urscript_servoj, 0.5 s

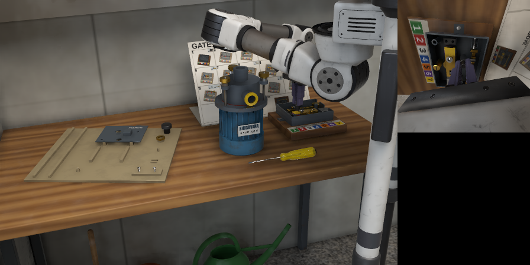R joints 9 102 102 109 83 76 3, 464 -416 83, 1 1 -100, 88 -48 0, 11. Torso joints 666. Base. Camera 10 1050 663, 46 -79 -41, -88 -48 -5
servoj([0.1533, 1.7773, 1.7731, 1.9096, 1.4407, 1.3215, 0.0496])
rq_move(230)
set_torso([0.666])
set_base([0.000, 0.000, 0.0000])

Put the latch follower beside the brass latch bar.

servoj([0.1536, 1.7764, 1.7746, 1.9098, 1.4425, 1.3203, 0.0487])
rq_move(195)
